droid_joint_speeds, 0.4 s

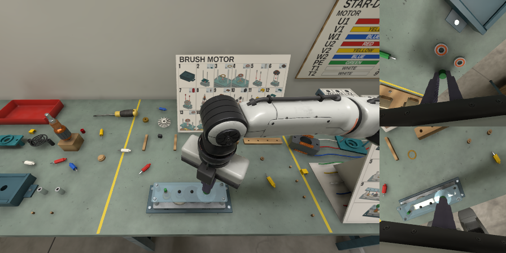R joints 80 24 -87 121 81 -93 127, 321 -48 94, 0 1 -100, -50 -87 -1, 0. L joints 91 79 -121 54 87 -73 -66, 288 762 22, -27 26 -93, -70 -71 0, 21. Torso joints 384. Base. Head 0 48. Camera 147 0 531, 67 0 -74, 0 -100 0

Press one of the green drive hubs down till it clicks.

[0.08, 0.02, 0.09, 0.05, 0.12, -0.07, 0.03, 1.00, 0.18, 0.12, 0.08, 0.16, -0.18, -0.19, 0.03, 1.00, -0.001, 0.000, 0.000, 0.000, 0.00, 0.00]
